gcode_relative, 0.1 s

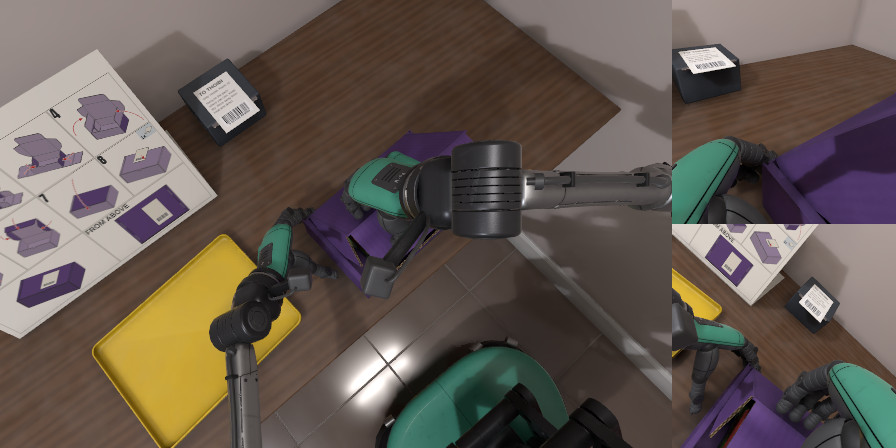R 553 19 969, -15 -1 -99, 98 14 -15, 48, tips 15 16 124, 21 79 126, 5 80 125, -12 80 122, -27 82 109. L 621 80 811, -17 -61 -77, -96 26 0, 96, tips 15 12 123, 21 -105 124, 4 -106 126, -12 -107 122, -28 -104 102. Base. Camera 454 143 1449, 26 -16 -95, -60 -80 -3

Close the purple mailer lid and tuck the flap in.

T1 G91 G1 X0.0 Y0.2 Z-1.1 A0.0 B0.0 C0.0 S52.2
T1 M100 (index) 0.1 0.9 -0.2
